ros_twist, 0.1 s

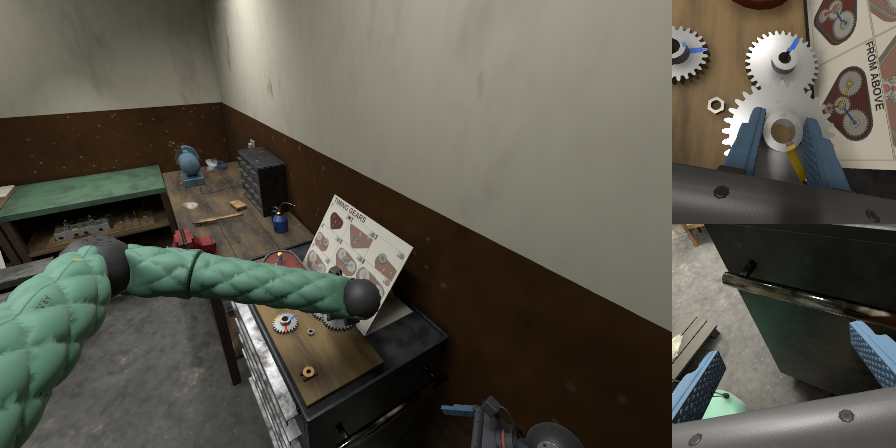R 515 -204 9, 35 74 -57, 92 -40 4, 110. L 772 32 108, 59 24 -77, 38 -93 0, 33. Base. Camera 153 2 730, 87 6 -49, 6 -100 0

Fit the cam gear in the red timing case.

right_twist: {linear: {x: 0.000, y: 0.000, z: 0.000}, angular: {x: 0.00, y: 0.00, z: 0.00}}
right_gripper: {position: 0.110}
left_twist: {linear: {x: 0.174, y: 0.132, z: 0.064}, angular: {x: -0.01, y: 0.03, z: -0.46}}
left_gripper: {position: 0.000}
cmd_vel: {linear: {x: 0.000, y: 0.000}, angular: {z: 0.00}}
